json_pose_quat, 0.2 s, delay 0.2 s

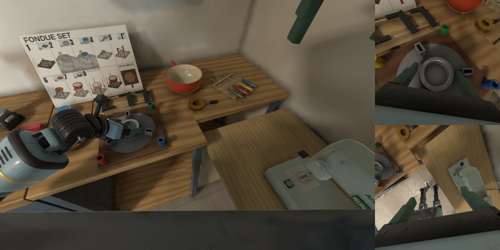R 377 -212 421, 0 0 -100, 0 -100 0, 110. L 516 231 48, 61 -29 -74, -43 -90 0, 92. Base. Camera 155 -1 494, 63 0 -77, -1 -100 0
{"right": {"position": [0.377, -0.212, 0.421], "rotation": [0.000, -1.000, 0.000, 0.001], "gripper": 0.110}, "left": {"position": [0.516, 0.231, 0.048], "rotation": [0.078, 0.910, -0.206, 0.351], "gripper": 0.092}, "base": [0.000, 0.000, 0.000]}

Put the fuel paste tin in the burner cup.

{"right": {"position": [0.376, -0.212, 0.422]}, "left": {"position": [0.538, 0.286, 0.088], "rotation": [0.053, 0.924, -0.139, 0.354], "gripper": 0.088}}
